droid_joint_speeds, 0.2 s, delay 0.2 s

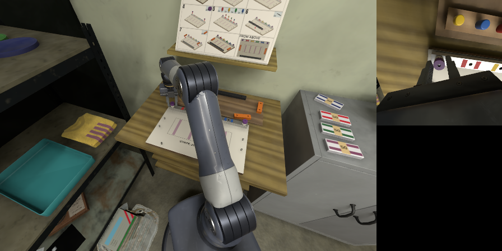R joints -4 52 51 0 77 -166, 648 39 55, 0 0 -100, -19 -98 0, 32. Torso joints 379. Base. Camera 16 132 601, 62 -18 -76, -28 -96 0

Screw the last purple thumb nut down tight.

[0.02, -0.01, 0.02, 0.04, -0.02, -0.05, 1.00, 0.000, 0.000, 0.000, 0.00]
